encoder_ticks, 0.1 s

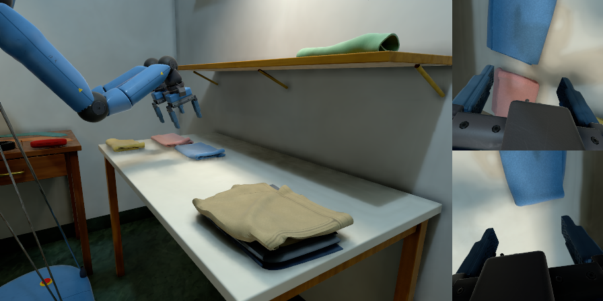R joints -14 33 89 -5 -101 -78, 660 -93 177, 34 0 -94, 94 0 34, 94. L joints -15 33 87 -6 -101 -76, 660 77 177, 34 0 -94, -94 0 -34, 94. Torso joints 656. Base. Camera 162 -1171 350, 52 82 -25, 85 -53 0
1892,2419,3055,1994,893,1157,94,1872,2426,3043,1985,896,1181,94,656,0,0,2048

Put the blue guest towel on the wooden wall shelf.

1884,2432,2958,2005,924,1173,94,1880,2433,2957,2001,922,1182,94,656,0,0,2048
